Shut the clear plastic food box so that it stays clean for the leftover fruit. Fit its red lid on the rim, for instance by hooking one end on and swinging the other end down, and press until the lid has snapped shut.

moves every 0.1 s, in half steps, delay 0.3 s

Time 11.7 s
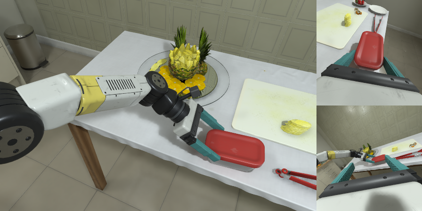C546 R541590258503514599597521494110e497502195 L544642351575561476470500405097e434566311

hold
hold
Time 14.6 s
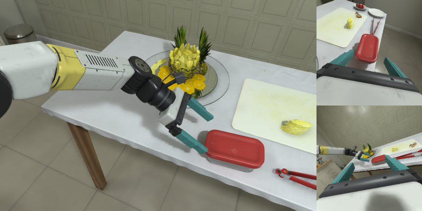C546 R541590258503514599597521494110e497503195 L530627352575562477470500404110e426541311

L444452482
L459466487
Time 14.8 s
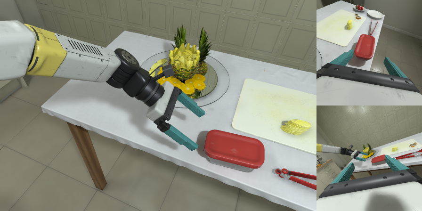C546 R541590258503514599597521494110e497503195 L523620349575562477471500404110e421530310

L478482493
L490492497
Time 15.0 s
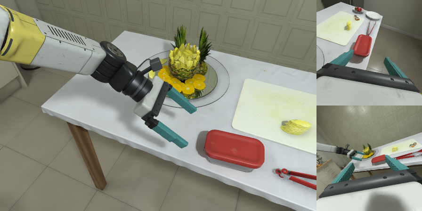C546 R541590258503514599597521494110e497503195 L517615348575562477471500404110e417522308

hold
hold
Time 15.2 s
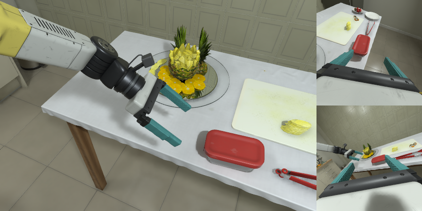C546 R541590258503514599597521494110e497503195 L514613347575562477470500404110e416520308

hold
hold
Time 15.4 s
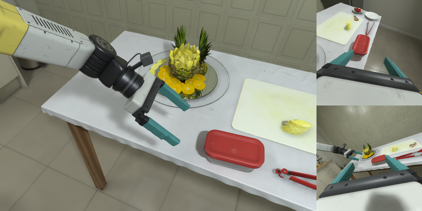C546 R541590258503514599597521494110e497503195 L514613347575562476470500405110e415520308

hold
hold
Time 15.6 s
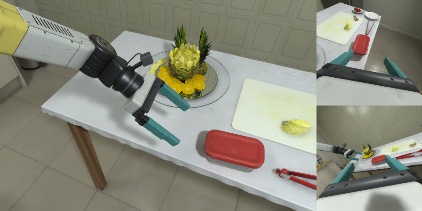C546 R541590258503514599597521494110e497503195 L514613347575562476470500405110e415520308

hold
hold
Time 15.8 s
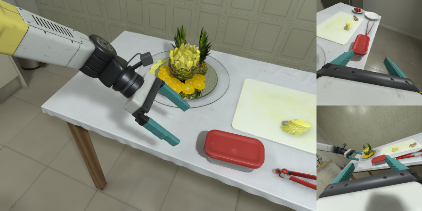C546 R541590258503514599597521494110e497503195 L514613347575562476470500405110e415520308

hold
hold
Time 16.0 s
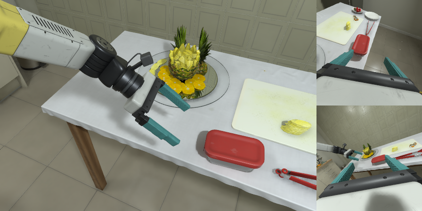C546 R541590258503514599597521494110e497503195 L514613347575562476470500405110e416520308

done
